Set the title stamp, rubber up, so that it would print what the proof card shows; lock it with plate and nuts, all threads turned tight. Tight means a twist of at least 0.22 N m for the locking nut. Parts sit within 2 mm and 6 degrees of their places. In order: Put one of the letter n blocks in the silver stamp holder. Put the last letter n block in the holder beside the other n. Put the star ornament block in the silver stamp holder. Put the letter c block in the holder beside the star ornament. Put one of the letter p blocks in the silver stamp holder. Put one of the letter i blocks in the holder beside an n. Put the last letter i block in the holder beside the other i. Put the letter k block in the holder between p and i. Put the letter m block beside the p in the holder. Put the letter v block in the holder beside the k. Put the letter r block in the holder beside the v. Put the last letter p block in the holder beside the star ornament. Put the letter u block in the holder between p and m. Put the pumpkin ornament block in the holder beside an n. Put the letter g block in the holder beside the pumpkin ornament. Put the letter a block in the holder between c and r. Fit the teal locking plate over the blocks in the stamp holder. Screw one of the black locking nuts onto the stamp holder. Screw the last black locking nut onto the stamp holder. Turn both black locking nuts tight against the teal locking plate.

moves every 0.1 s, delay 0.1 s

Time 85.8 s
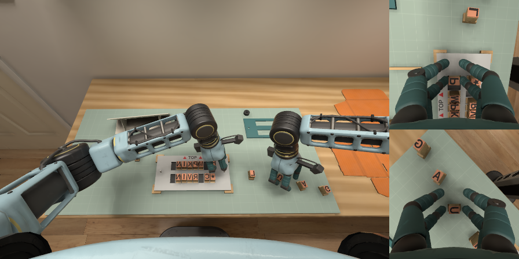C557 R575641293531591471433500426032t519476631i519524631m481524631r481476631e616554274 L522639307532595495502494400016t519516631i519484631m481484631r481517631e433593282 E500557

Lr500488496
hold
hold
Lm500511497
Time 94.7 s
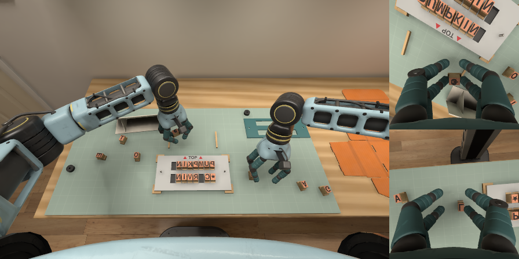C557 R557631293500591459400499498037t519473631i519527631m481527631r481473631e616552275 L487630326510599491409505459016t519516631i519484631m481483631r481518631e417577289 E500557

R562499489500442498500e515493476 L487500473503564498500m500504499
R561499490500442498500e518492469 L487500474502564497500r500494499
R560499490500442498500e520493460 L488500476502564497500
R559499491500441498500 L489500478501564497500m500505498
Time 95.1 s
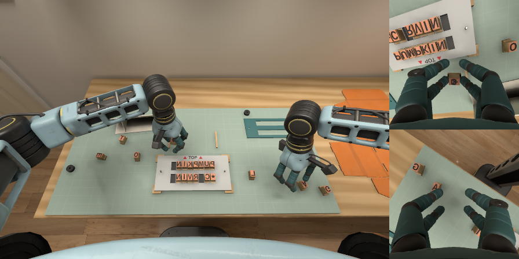C557 R579630290526591468422500437037t519473631i519527631m481527631r481473631e622550266 L483630317504599490405507531016t519516631i519484631m481483631r481518631e412575288 E500557

R559499492500441498500 L490500479501563496500r500494498
R556499492500444498500 L492500481500561496500m500506498
R551499492500448498500 L493500483499557497500r500493498
R542500493500456498500 L495503486499548498500
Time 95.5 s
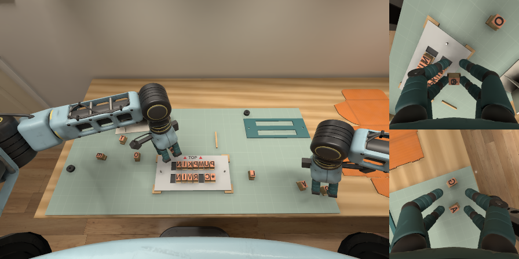C557 R599631288540591490477500403037t519473631i519527631m481527631r481473631e628549247 L479630311501599490451509586016t519516631i519484631m481483631r481517631e408572286 E500557

R532503495500466498500 L496506490499536498500r500493498
R521504497501478498500 L498507494499524498500
R511503498501488499500 Lm500507498
hold
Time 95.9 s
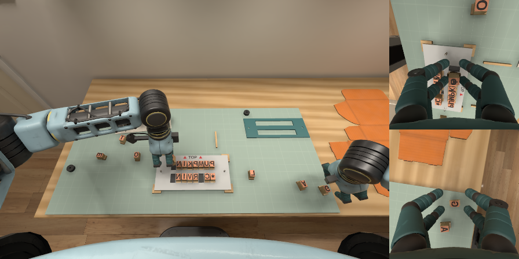C557 R611632287541591508520500402037t519473631i519527631m481527631r481473631e629548228 L478632307498599489495511599016t519516631i519484631m481483631r481517631e407572287 E500557

L499501499r500492497
hold
hold
Lm500508498
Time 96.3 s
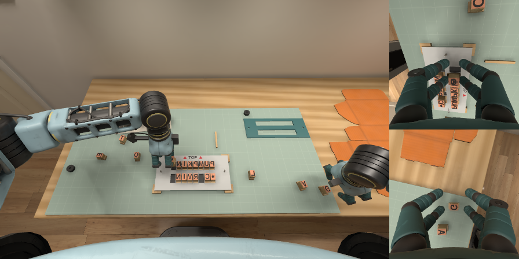C557 R612632287541591510524500403037t519473631i519527631m481527631r481473631e629548226 L478633307498599489500511599016t519516631i519484631m481483631r481517631e407572286 E500557

hold
hold
R498499499 Lm500509497r500492497
hold
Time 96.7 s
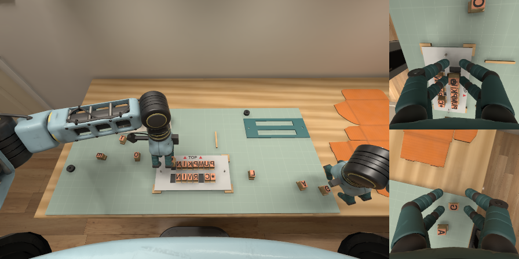C557 R612632287541591510524500403037t519473631i519527631m481527631r481473631e629548226 L478633307498599489500511599016t519516631i519484631m481483632r481517631e407572286 E500557

hold
hold
R499501499m500499500r500501500 L499506499501501500500m500509497e501499501
R499504499500501500500t500504499i500493498m500492498r500507498 L499513498m500510497r500491497
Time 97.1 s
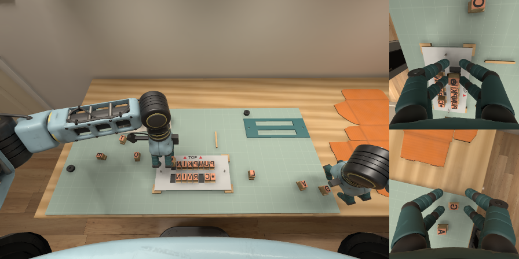C557 R611632287541591510524500403037t519473631i519527631m481527631r481473631e629548226 L478633307498599489500511599016t519516631i519484631m481483631r481517631e407572286 E500557

R499508499500502500500t500503500i500497500m500497500r500503500 L500516498
R499511500t500506499i500491498m500491498r500509498 L500515497
R499512500500502500500t500499501i500501501m500501501r500499501 L500511498
R499512500500502500500t500499501 L499507499
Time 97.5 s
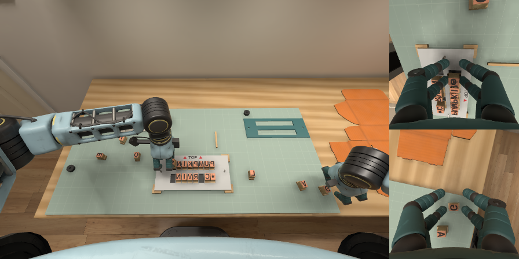C557 R611634287541591509522500403030t519477631i519523630m481522631r481478630e629548228 L478637307498599489501511599016t519516631i519484631m481483631r481517631e408573286 E500557

R499511499m500504501 L497504501m500510496
R499510499 L497502502500500501500
R499509499 L498501501503500504500m500511496r500490497
R499507499 L501502498505500509500
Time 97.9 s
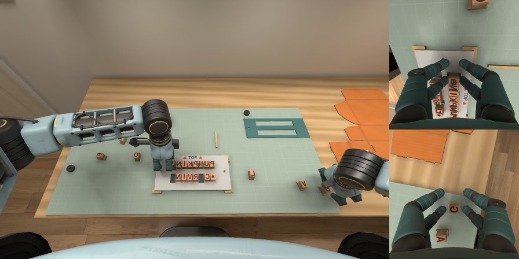C557 R611639287541591509521500402032t519476631i519524631m481524631r481477631e630549231 L478639307497599490501510599016t519516631i519484631m481483631r481517631e408573286 E500557

R499505499 L504503496508500514500
R499503499 L506504495509500516500
L505503496508500512500
hold
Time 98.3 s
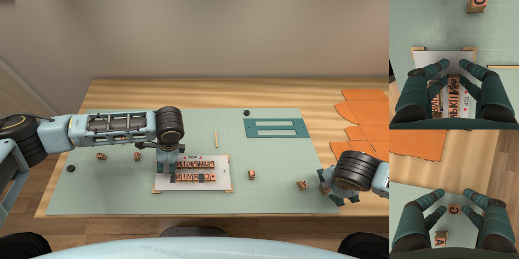C557 R611641287541591509521500402032t519476631i519524631m481524631r481476631e630549233 L479641306483598498500502600016t519516631i519484631m481483631r481517631e414574289 E500557

Lm500511496
hold
Lm500512496r500489497
hold
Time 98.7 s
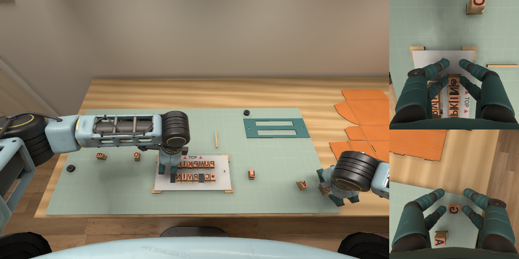C557 R611641287541591509521500402032t519476632i519524631m481524631r481476631e630549233 L479641306479598501500499600016t519516631i519484631m481483631r481517631e417574290 E500557

hold
R500500499t500506500i500495500m500495500r500505500 L499499499t500509500i500491500m500502497r500499497
R499501499 Lm500500497r500500497
Rt500506500i500495500m500495500r500505500 L499498499m500499498r500502498
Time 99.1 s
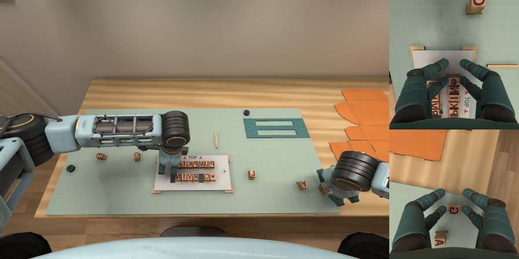C557 R611641287541591509521500402028t519478632i519522631m481522631r481478631e630549233 L479641306479598501500499600023t519520631i519481631m481483630r481518631e417574290 E500557

Rt500504500i500495500m500495500r500505500 Li500494500m500498499r500502499
Rt500506498i500492498m500492498r500508498 Li500495500m500497500r500503499
R499498499t500502500i500497500m500497500r500502500 Li500498500m500495501r500504501
R499495499r500502500 Lm500494502r500505501
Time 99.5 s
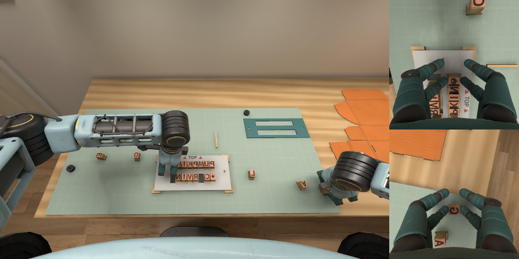C557 R611641287541591509521500402014t519485631i519516631m481518631r481483631e630549234 L479640306479598501500499600034t519525631i519475631m481480629r481520629e416574290 E500557

R500490500 L499499500r500504502
R500482499t500499500 L499496500
R498475499500501500500m500497499r500503499 L499492499
R490471499500507500500 L499484499
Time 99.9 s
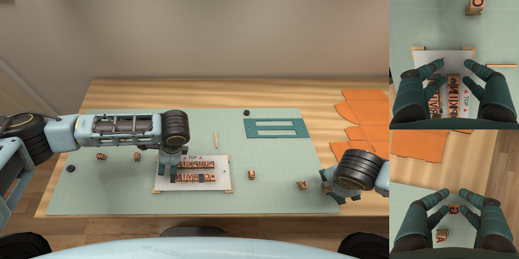C557 R611638287541591509521500402015t519484631i519516631m481518632r481482632e629549231 L479640306479598501500499600034t519525631i519474631m481476631r481525631e416574290 E500557

R481471500499514500500m500496499r500504499 L498478498500499500500
R465479500499527501500 L492479498500493500500
R450489500499538502500m500496499 L483484497500485499500
R435496500499549503500m500495499r500504499 L468491496500472498500
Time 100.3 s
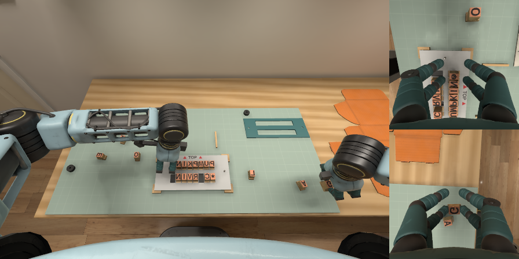C557 R604630287541591500501500400016t519484631i519516631m481518632r481482632e629548234 L478633306480598500496499600034t519525631i519474631m481475631r481525631e415572291 E500557

R424499499499556504500 L455496494500460497500
R417499499499561504500r500505499 L444499492501448497500
R414499498499563504500m500495498r500505498 L437500490502440497500
R412500499500564504500e472508555 L434500490503436497500
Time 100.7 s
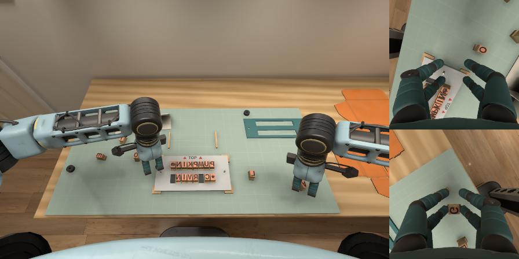C557 R583629286532593480450499414016t519484631i519516631m481517632r481482632e625550258 L466632304484598493458500591034t519525631i519474631m481475631r481525631e402571283 E500557

R411500500501564505500r500506498 L434500491503435497500
R411500501502564505500m500494498 L434500493503434498500
R411500502503564504500r500506498 L435500495504434499500
R411500503504564504500 L436500496504434500500
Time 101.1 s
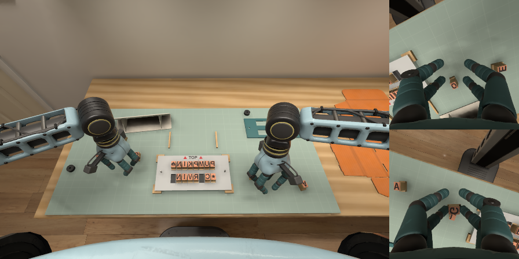C557 R554629286508594466405497468016t519484631i519516631m481517631r481483631e616553275 L445632301495599489408500538034t519525631i519474631m481475631r481525631e385565265 E500557

R410500504504564503500e469516529 L437500498504434501500
R410500505504564503500r500507498e462515531 L437500501504434501500
R410500506504565503500m500493498 L437500502504434502500
R410500508505565502500 L436500504504434503500
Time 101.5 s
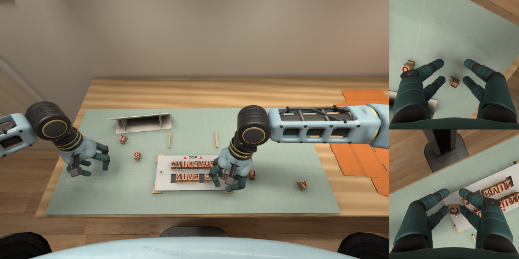C557 R521630288482596477412495547016t519484631i519516631m481517631r481483631e606559285 L421632301504600493411500455034t519525631i519474631m481475631r481525631e377555248 E500557

R412500509505564501500 L435500505503435504500
R418500509505559501500r500507498 L438503506503439504500
R426500508504553501500 L444507506502445504500
R442503506503543501500m500492498r500508498 L455510505501456503500
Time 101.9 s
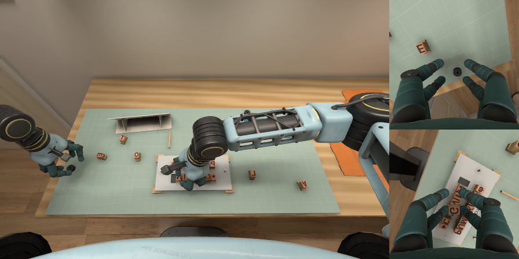C557 R493630292475597498463492593016t519484631i519516631m481517631r481483631e586566296 L400633303503600499465500406034t519525631i519474631m481475631r481525631e375547238 E500557

R458505504503532501500 L468511503501468503500
R476505502502519501500 L482508501501482502500
Rr500508497
Rm500492497 L498500499500497501500
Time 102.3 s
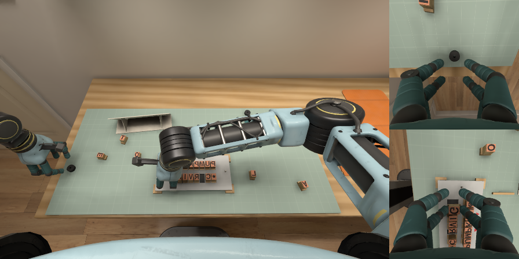C557 R480631294476597509496490599016t519484631i519516631m481517632r481483632e569571298 L390637304500600500499500400034t519525631i519474631m481475631r481525631e376546238 E500557

Rr500509497
Rm500491497
hold
Rr500509497
R501500499 L502499499
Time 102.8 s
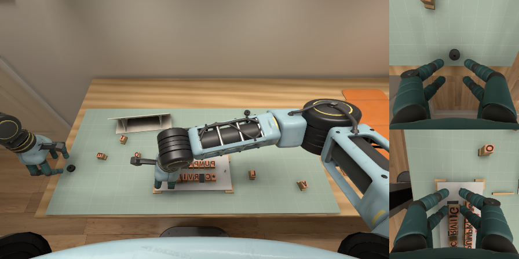C557 R479632294476597510498489599016t519484631i519516631m481517631r481483631e568572297 L389637304500600500501500400034t519525631i519474631m481475631r481525631e375546238 E500557

R502500499e500497501
L503498499
R502500500m500490497
hold
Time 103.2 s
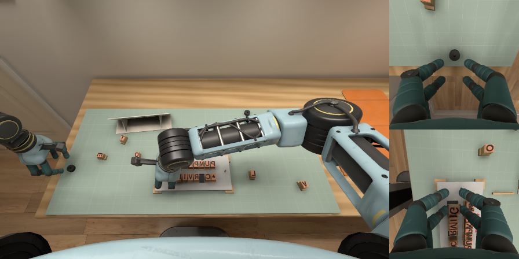C557 R479632294476597510498489599016t519484631i519516631m481517631r481483631e568571298 L389637304500600500501500400034t519525631i519474631m481475631r481525631e375546238 E500557

Rm500490496r500510496 L501499500
hold
hold
R502505498
R502511498
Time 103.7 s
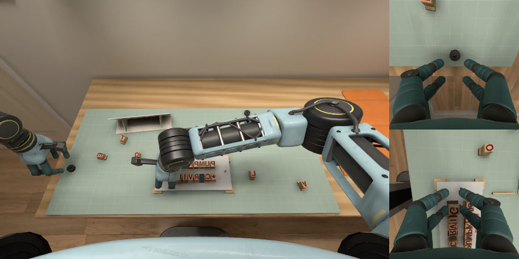C557 R479632294476597510498489599016t519484631i519516631m481517631r481483631e568571298 L390637305500600500501500400034t519525631i519474631m481475631r481525631e375546238 E500557

R503515498
R502514499
R502511499m500489496r500511496
R501507499
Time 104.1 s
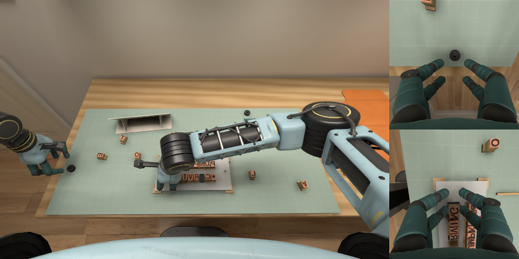C557 R480637294476597510498489599016t519484631i519516631m481517631r481483631e569573297 L390637305500600500501500400034t519525631i519474631m481475631r481525631e375546238 E500557

R499504498
R498502497500500501500
R500501498498500504500
R503502500495500509500
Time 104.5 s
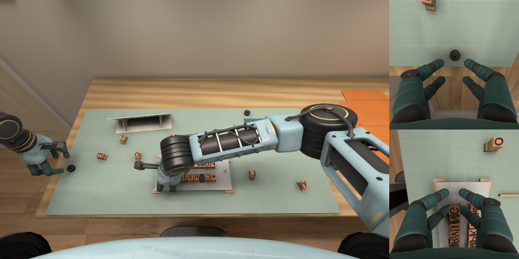C557 R479638294475596510498490599016t519484631i519516631m481517631r481483631e568574296 L390637305500600500501500400034t519525631i519474631m481475631r481525631e375546238 E500557

R507503502492500513500
R509505503491500516500m500488496r500511497 L501499499
R507504502493500513500r500511497
hold
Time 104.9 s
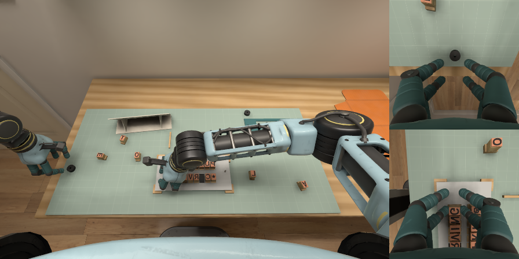C557 R481639294462592501499498600016t519484631i519516631m481517631r481484631e576576294 L390637305500600500501500400034t519525631i519474631m481475631r481525631e375546238 E500557

hold
hold
Rm500487496
hold
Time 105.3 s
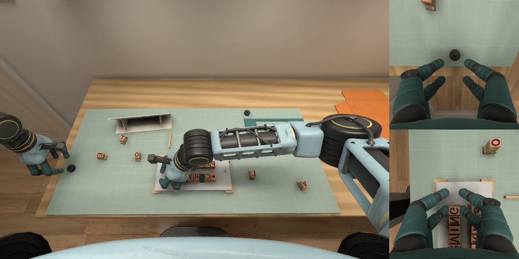C557 R481640295458591500499500600016t519484631i519516631m481517631r481483631e580577293 L389637305500600500501500400034t519525631i519474631m481475631r481525631e375546238 E500557

Rr500512496
Rt500489500i500512500m500500498r500500498
R501499499m500502498r500498498
R501498499i500510500m500504498r500496498
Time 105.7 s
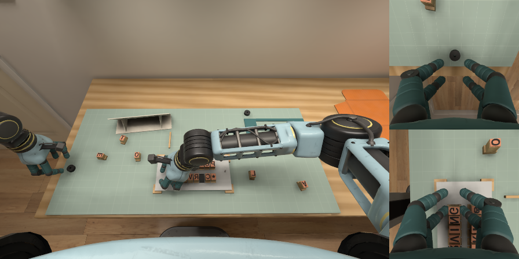C557 R481640295458591499499500600025t519479631i519520631m481517631r481482631e580577293 L389637305500600500501500400034t519525631i519474631m481475631r481525631e375546238 E500557

Rm500505499r500495499
R501496499m500506500r500494500
R501494499m500507501r500493501
R501488499e500492505
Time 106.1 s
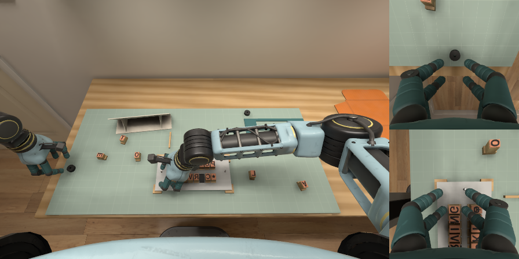C557 R481639295458591499499500600038t519473631i519527631m481523630r481477630e580577293 L389637305500600500501500400034t519525631i519474631m481475631r481525631e375546238 E500557

R501480499m500504501
R506478499
R514481499500499500500
R529488498500498500500
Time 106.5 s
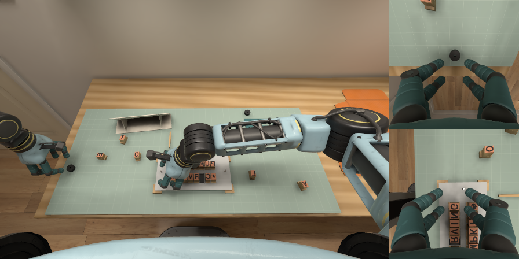C557 R482633295458591500499500600038t519473631i519527631m481527631r481473631e581574294 L390636305500600500501500400034t519525631i519474631m481475631r481525631e375546238 E500557

R547494497500497500500
R564497495500496500500
R577499494500495500500e568479464
R585500494500495500500e571473453
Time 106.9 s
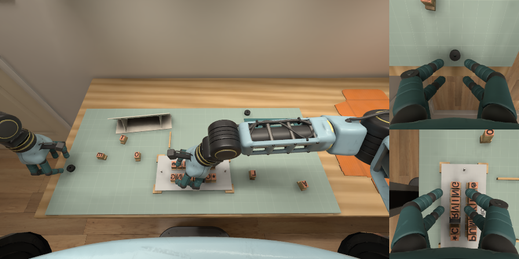C557 R497630294458591498495500600038t519473631i519527631m481527631r481473631e594571290 L390636304500600500501500400034t519525631i519474631m481475631r481525631e375546238 E500557

R589500494500495499500
R590500493499495499500
R590500493499494499500
R590500494499494500500
